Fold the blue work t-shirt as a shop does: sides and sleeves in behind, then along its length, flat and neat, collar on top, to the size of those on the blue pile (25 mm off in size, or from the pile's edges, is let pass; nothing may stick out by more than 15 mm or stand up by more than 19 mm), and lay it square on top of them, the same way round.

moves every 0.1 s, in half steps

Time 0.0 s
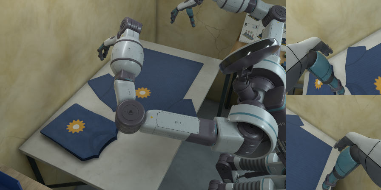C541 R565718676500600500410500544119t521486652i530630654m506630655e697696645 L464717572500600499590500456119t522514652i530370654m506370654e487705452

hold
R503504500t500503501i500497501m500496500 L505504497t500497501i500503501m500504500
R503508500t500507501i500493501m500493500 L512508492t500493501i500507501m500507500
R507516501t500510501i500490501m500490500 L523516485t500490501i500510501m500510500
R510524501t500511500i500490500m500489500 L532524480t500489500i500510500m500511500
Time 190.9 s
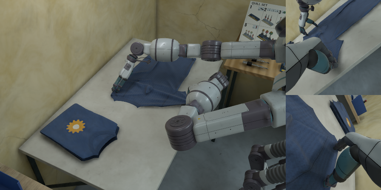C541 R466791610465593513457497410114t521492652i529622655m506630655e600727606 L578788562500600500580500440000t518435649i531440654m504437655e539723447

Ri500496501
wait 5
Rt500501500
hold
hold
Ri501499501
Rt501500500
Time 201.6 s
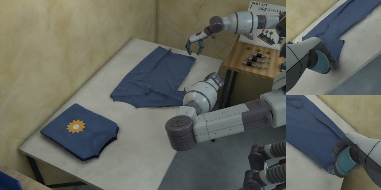C541 R591779682500600500404500527033t521531653i530584655m506585655e730714667 L573790565500600500580500440000t518435649i531440653m504436655e539723446

Lt504521504i500485501m500486501
Lt503529505i500482502m501482501
Lt504534507i500481502m501485502
Lt504537507i500479503m501490501
Lt502513502i499490501m501496500
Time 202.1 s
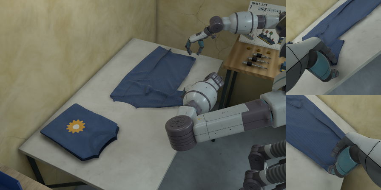C541 R591779682500600500404500527033t521531653i530584655m506585655e730714667 L573790565500600500580499440028t522468653i531420654m505420654e539723446

Lt500502500i499496500
Lt500497500
hold
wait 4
R500502500 L500488500e495486503
L500472500
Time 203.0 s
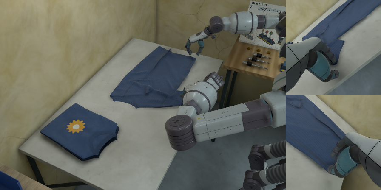C541 R591779682500600500404500527033t521531653i530584655m506585655e730714667 L573789565500600500580500440029t522467653i530417654m506417655e539722446

R500502500 L497454500
R500502500 L492444501
R500506500500502500500 L484456500500498500500
R500506500 L476474501500496500500
R500506500500502500500 L460490501498492499500e498482493
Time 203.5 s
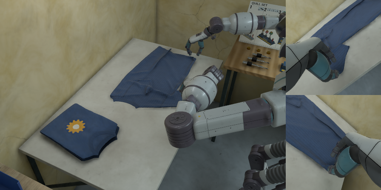C541 R591780682500600500404500528033t521531653i530584655m506585655e730715667 L569779565500600500581500441029t522467653i530417654m506417655e537717445

R500504500500504500500 L443494502500492500500e499482486
R501504498 L426496501500490500500e500482479
R501504498500504500500 L415498499500490500500e501488474
R500502497 L405496498500490500500e501486474
R500504497500504500500 L402498499500492500500e502490478
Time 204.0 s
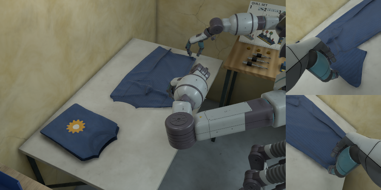C541 R592781682500600500405500531033t521531653i530584655m506585655e730715667 L549778565501600499585499448029t522467653i530417654m506417655e537713441

R500504497 L398498500500490503500e501488480
R501506498500504500500 L399498502502490501500e500488487
R501508498 L407500502502490501500e499490492
R501510498500504500500 L414502503502490501500
R500510497500504500500 L422510505500490503500
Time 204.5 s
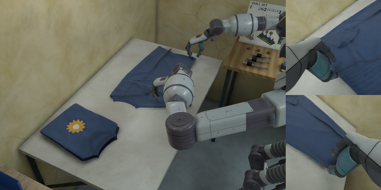C541 R592783681500600500406500534033t521531653i530584655m506585655e730715667 L526778565501600500590499456029t522467653i530417654m506417655e537710438

R501516496500504500500 L432524506499488502500
R501520496500504500500 L445536506500488500500
R501520498500504500500 L455542507502490501500e501516514
R501518498500504500500 L468538504502494501500
R501512498 L477526502500496503500
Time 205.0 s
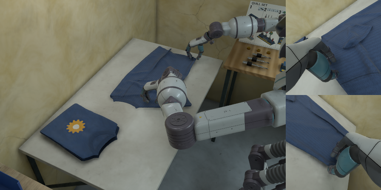C541 R592787681500600500407500537033t521531653i530584655m506585655e730717666 L514786567501600499593499462029t522467653i530417654m506417655e537714441

L489514501
R500502500 L496506502500498500500
hold
hold
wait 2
R500502500 L501502498
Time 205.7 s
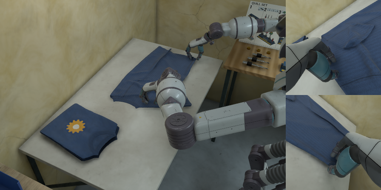C541 R592788680500600500407500537033t521531653i530584655m506585655e730717666 L513788567501600499593499464029t522467653i530417654m506417655e538715442

R500506500 L500506500
R500508500 L500508500
R500506500 L500508500
R500506500 L500506500
R498506499 L500506500
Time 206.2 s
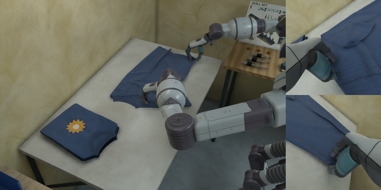C541 R592790680500600500407500537033t521531653i530584655m506585655e730718666 L513790567501600499593499464029t522467653i530417654m506417655e538716442

R498506499 L500506500
R500506500 L500506500
R500506500 L500506500
R500506500 L500504500
R500506500 L500506500
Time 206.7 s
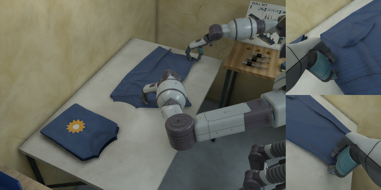C541 R592791680500600500407500537033t521531653i530584655m506585655e730719666 L513791567501600499593499464029t522467653i530417654m506417655e538717442

R500506500 L500506500
R500506500 L500506500
R500508500
hold
R500506500 L500506500500500500500i500501501
hold
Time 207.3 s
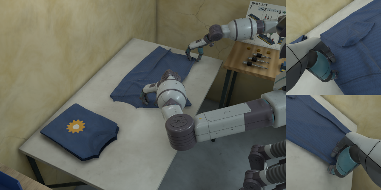C541 R592791680500600500407500537033t521531653i530584655m506585655e730719666 L513791567500600500593500464029t521467653i530418655m506417655e538717442

hold
Lt500499500
hold
Rt500502500i500498500m500498500
Rt500506500i500494500m500495500 Li500499499
Rm500495500 Lm500500499
Ri500494500m500495500
Rt500504500i500494500m500495500
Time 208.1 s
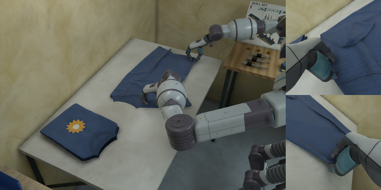C541 R592791680500600500407500537022t522537653i530579655m506579654e730719666 L513791567500600500593500464028t521466653i530417654m506417654e538717442

Rt500504500i500494500m500495500
R502506501t500504500i500494500m500495500 Lt500501500m500500501
Rt500504500i500494500m500495500
Rt500504500i500493500m500495500
Rt500504500i500493499m500495500
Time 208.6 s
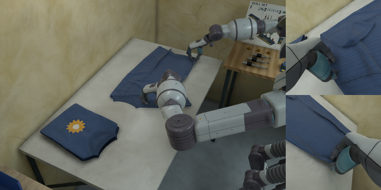C541 R592791680500600500407500537008t522542653i530570655m506572655e730719666 L513791567501600500593499464028t521466653i530417654m506417654e538717442

Rt500505500i500493499m500495500 Li501501501
Rt499505500i500493499m500495500
Rt499505500m500495500
Rt500507500i500499500m500495500
Rt500503499i500500499m500494500
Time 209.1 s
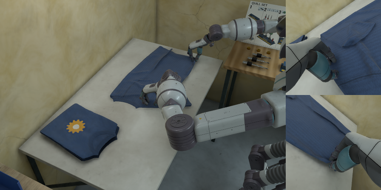C541 R592791680500600500407500537001t521544654i530565655m506566655e730719666 L513791567500600500593500464028t521466653i530418655m506418655e538717442

Rt500511497i500492498m500497499 Li500499500
Rt501518494i499486495m500495497 Li499499500
R500506500t502523492i499483494m501494496
hold
Ri499484494
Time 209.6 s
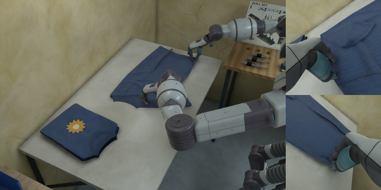C541 R592791680500600500407500537000t521545654i530564655m506563654e730719666 L513791567500600500593500464028t521466653i530418655m506418655e538717442

Li500499500
hold
Rt502524492 Lt499501501
hold
hold
hold
Lt500502500
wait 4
R502504504
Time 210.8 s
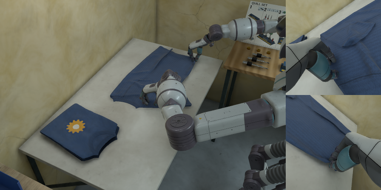C541 R592791680500600500407500537000t521545655i530564655m506563654e730719666 L513791567500600500593499464028t521467653i530418655m506417655e538717442

R503500505
R505498507500502500500
R505494507
R505492507
R506492508500502500500
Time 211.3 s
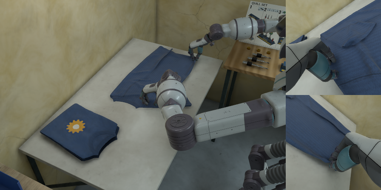C541 R593790682500600500408500538000t521545655i530564655m506563654e731717666 L513791567500600500593499464029t521467653i530418655m506417655e538717442

R506494508
R508496509500502500500 Lt501501500i501499500
R507496511
R507498511500502500500 Lm500500499
R507500511500502500500 Li500499500
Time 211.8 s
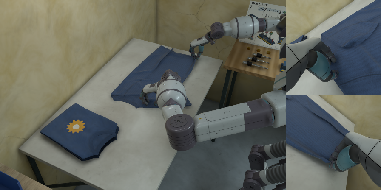C541 R595789684500600500408500539000t521545655i530564655m506563654e732716666 L513791567500600500593499464029t521467653i530418654m506418654e538717442

R507502511500502500500 Lt500501500
R507500511500502500500 Lm500500501
R507500511500504500500
R507502511
R507502511
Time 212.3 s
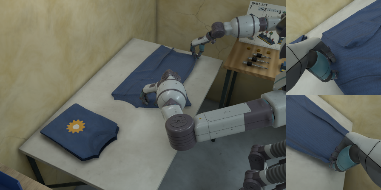C541 R597789686500600500409500542000t521545655i530564655m506563654e733714666 L513791567501600500593499464029t521467653i530418654m506418655e538717442

R507502511500502500500 Li499499501
R505500512
R505502512500502500500
R505502512501502498500
R507502511 Lm500499500
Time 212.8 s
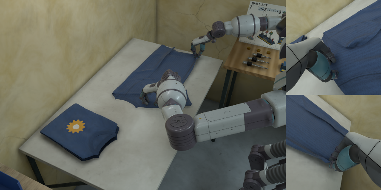C541 R598789689500600500410500543000t521545655i530564655m506563654e734713666 L513791567500600500593500464029t521467653i529418655m506418655e538717442

R505502509500502500500
hold
R500502503
Li501498500
Lt501500500
R500500500
hold
L498506499
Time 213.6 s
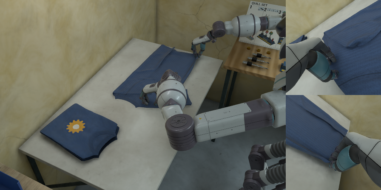C541 R599789690500600500410500544000t521545655i530564655m506563654e735713666 L513791567500600500593500464029t522467653i530417655m506417654e538717442

R498502499 L497506497
R497502495 L495506493t500499500
R493500489 L493506489
R492500488 L492506485i499499500
R490500484 L490506481t499500500m500501500
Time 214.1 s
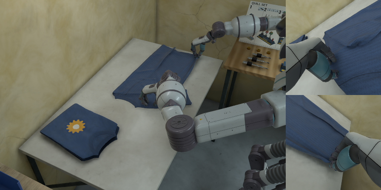C541 R598789688500600500410500544000t521545655i530564655m506563654e734714666 L512791565500600500593500464028t522466653i530417654m506417655e538717441

R490500481 L488506480
R488500480 L488506480
R488500480 L490506478t498501501
R487502478 L488506477
R487500478 L488506477t498501500m500499500
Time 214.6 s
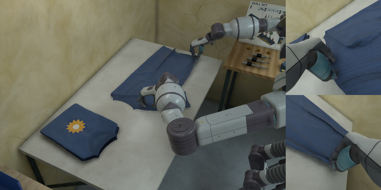C541 R595789683500600500410500544000t521545655i530564655m506563654e733716666 L509791561501600500593499464028t522467654i530417654m506418654e539717436

R487500478 L487508478i500500501
R489500483 L488508480
R490502484 L490506481e502494486
R492502485 L493508484e500492487
R493500486 L493508486t499500500
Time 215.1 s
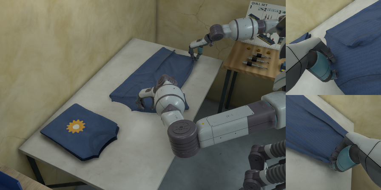C541 R593789679500600500410500544000t521545655i530564655m506563654e731718666 L507791557500600500593500464029t521467653i530418655m506417654e539716432

R495500491 L496506489i500499500
R495500496
hold
hold
Lt500499500i500501500
L500494497t500498500i500502500
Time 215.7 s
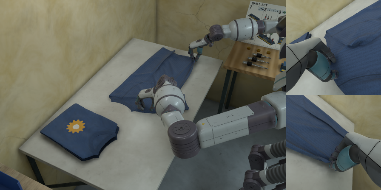C541 R592789678500600500410500544000t521545655i530564655m506563654e730719666 L507791556500600500593500464028t521467653i530418655m506417654e540715431

L500478497500502500500t501494499i500504499m500502500
L503458500500504500500t501492498i500506498m500503499
L507448501500506500500t500501500i500499500m500501500
L516454503500508500500
L520472501500506500500e498482496
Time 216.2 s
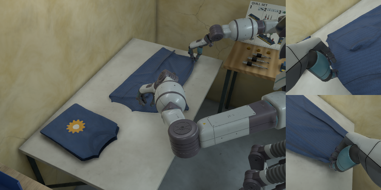C541 R592789678500600500410500544000t521545655i530564655m506563654e730719666 L509782556500600500591500459025t521464653i530419655m506419654e539712429

hold
hold
L500504500
L503498500
L513494500500502500500
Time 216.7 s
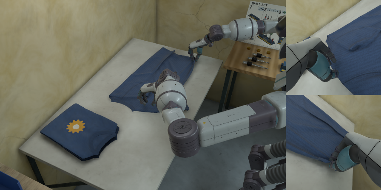C541 R592789678500600500410500544000t521545655i530564655m506563654e730719666 L510781556500600500591500459026t521465653i530419655m506419654e539710429

L527492502500504500500
L544492503500506500500
L557490504500508500500
L571490502500510500500e501496496
L580490502500510500500e500494497
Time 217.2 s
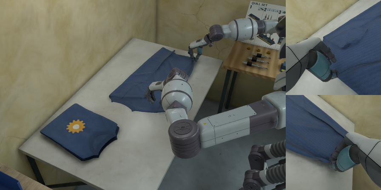C541 R592789678500600500410500544000t521545655i530564655m506563654e730719666 L523778556500600500588500453026t521465653i530419655m506419654e539710428

L584492503500512500500e500498500
L583496504498512499500e499504504
L580498504498512499500e499504504
L578500503498512499500e498502506
L578500500500512500500
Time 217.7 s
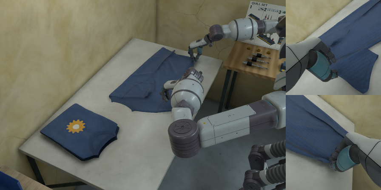C541 R592789678500600500410500544000t521545655i530564655m506563654e730719666 L543777557499600500583501445026t521465653i530419655m506419654e539710429

L577506499500512500500
L574518499500510497500
L569530498500510497500e501518514
L561536499498510499500
L550536500500508500500
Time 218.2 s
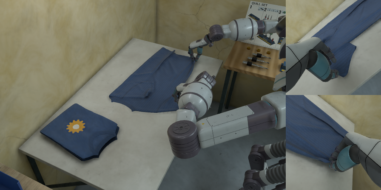C541 R592789678500600500410500544000t521545655i530564655m506563654e730719666 L561783557500600500578500437026t521465653i530419655m506419654e540715431

L537530500500506500500
L524520499
L513510500
L506504500
hold
hold
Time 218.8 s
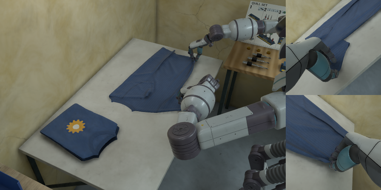C541 R592789678500600500410500544000t521545655i530564655m506563654e730719666 L565786556500600500577500436026t521465653i530419655m506419654e540719432

L498488506502502501500i500501500
L495474512502504501500t500496500i500504500m500504500
L493454520503508503500i500505500m500505500e492472506
L492442528505510504500t500496500e491466511
L489436538506512508500m500501500e489464517
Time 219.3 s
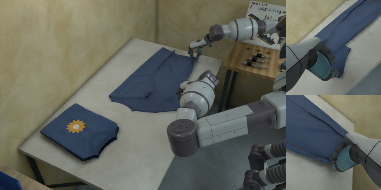C541 R592789678500600500410500544000t521545655i530564655m506563654e730719666 L564779560498600502574503432018t521462653i530423655m506423654e539714434

L487440547508512506500t501491498i500506498m500502499e491470524
L482454555508512506500t500498500i500501500m500501500e490476528
L477470562508514506500t500497499i500503499
L473484569506514505500t499503501i500498501
L471486575507514504500
